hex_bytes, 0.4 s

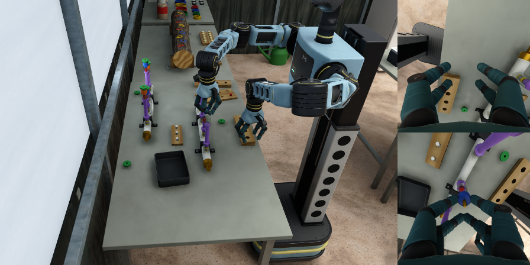R 55 713 1082, 6 100 4, 82 -7 57, 17, tips 19 -15 130, 19 18 131, -19 5 127, -19 -5 126. L 224 787 1015, 0 100 0, -94 0 -33, 46, tips 18 31 131, 19 -31 131, -19 -31 131, -19 31 131. Base. Camera 904, 1 61 79, 100 -2 0

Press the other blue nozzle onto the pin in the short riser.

8037F8828800800800FC1800800800800800800800800800800800800800800800800800800973800800800800800800800800800800800800800800800
